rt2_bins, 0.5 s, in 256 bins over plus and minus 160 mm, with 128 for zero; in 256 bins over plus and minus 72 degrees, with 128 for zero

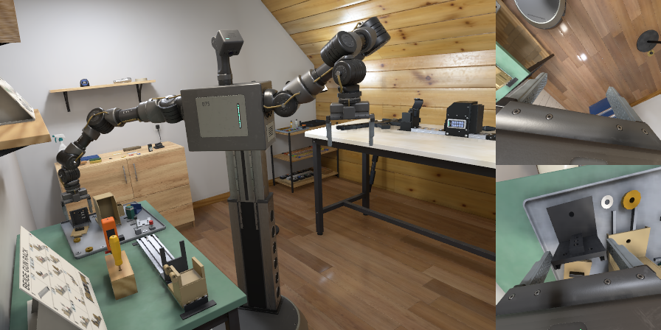R 221 -784 916, 0 0 -100, -82 57 0, 100. L 354 513 1282, 0 0 -100, 0 100 0, 110. Base. Camera 1433 560 1527, -91 -33 -27, -31 95 -9

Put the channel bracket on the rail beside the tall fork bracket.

0 128 127 125 128 128 128 24 128 128 128 128 128 128 0 128 128 128
